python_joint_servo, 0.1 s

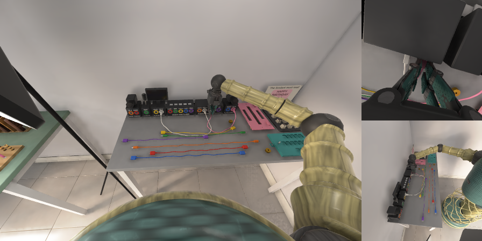R joints 78 48 101 96 -99 -92 47, 799 -256 62, 4 0 -100, 1 -100 0, 11. Torso joints 594. Base. Camera 131 -5 645, 71 -3 -71, -5 -100 0
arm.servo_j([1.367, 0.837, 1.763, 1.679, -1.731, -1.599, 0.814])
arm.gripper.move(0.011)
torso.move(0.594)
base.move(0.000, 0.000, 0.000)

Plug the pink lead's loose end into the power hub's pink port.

arm.servo_j([1.366, 0.837, 1.762, 1.677, -1.733, -1.594, 0.810])
arm.gripper.move(0.000)
